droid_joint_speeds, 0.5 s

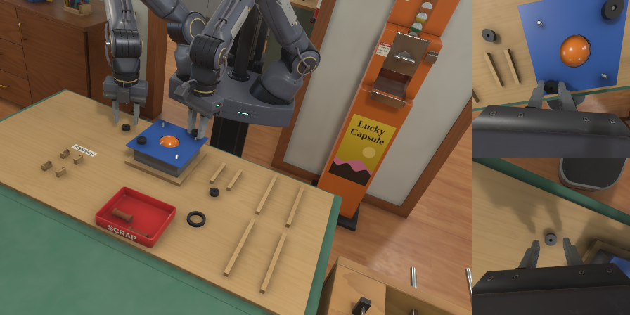R joints 35 35 39 108 -53 56 20, 437 -258 52, 0 0 -100, -24 97 0, 43. L joints -60 62 -50 81 28 63 164, 482 -40 102, 0 0 -100, -45 -89 0, 25. Torso joints 537. Base. Camera 1283 116 634, -81 -3 -59, -17 97 18

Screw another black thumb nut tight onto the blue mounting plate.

[0.00, 0.00, 0.00, 0.01, 0.00, 0.00, 0.00, 0.61, -0.02, -0.04, -0.02, -0.01, -0.02, 0.04, 0.01, 0.99, 0.000, 0.000, 0.000, 0.000]
